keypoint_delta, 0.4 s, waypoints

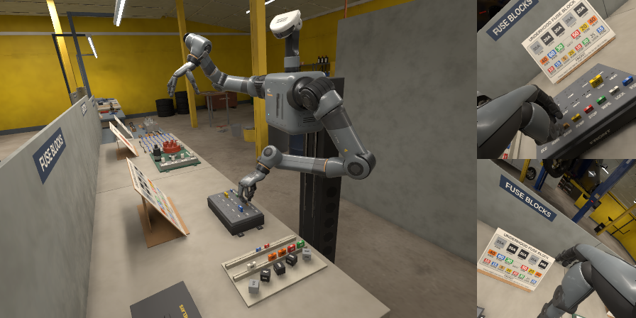R -252 79 1164, 0 100 0, -96 0 -28, 96, tips 17 -13 122, 29 106 123, 6 107 125, -18 107 121. L 4 534 973, -10 99 -4, 88 11 46, 9, tips 16 -36 123, 25 -61 125, 6 -61 125, -14 -42 58. Base. Camera 626, -2 33 94, 100 6 0

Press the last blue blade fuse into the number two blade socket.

R500500499 L503480451503500505507499485t500504500i500498500m500498500r500502508
